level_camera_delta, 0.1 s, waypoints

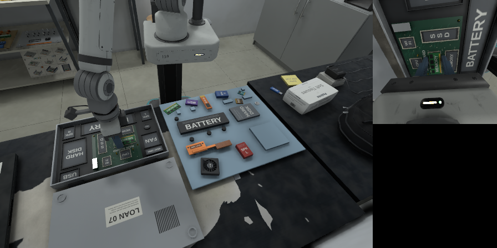R -206 503 356, 0 100 0, -34 0 94, 35. Base. Camera 536, 3 76 65, 100 -3 0

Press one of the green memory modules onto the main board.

R507499502500499501500 B500500500
